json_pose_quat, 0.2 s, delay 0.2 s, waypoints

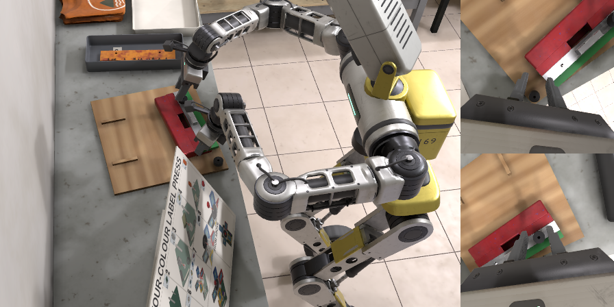R 522 -273 80, 36 -2 -93, -6 -100 0, 38. L 468 -72 66, 26 -21 -94, -61 -79 0, 36. Base. Camera 577 995 1314, -11 -63 -77, -99 11 5
{"right": {"position": [0.522, -0.273, 0.080], "rotation": [0.006, 0.982, -0.028, 0.185], "gripper": 0.038}, "left": {"position": [0.468, -0.072, 0.066], "rotation": [0.056, 0.933, -0.317, 0.160], "gripper": 0.036}, "base": [0.000, 0.000, 0.000]}

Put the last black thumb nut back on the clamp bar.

{"right": {"position": [0.538, -0.277, 0.079], "rotation": [-0.047, 0.944, 0.156, 0.288], "gripper": 0.026}, "left": {"position": [0.432, -0.051, 0.059], "rotation": [0.004, 0.968, -0.250, 0.019], "gripper": 0.042}}
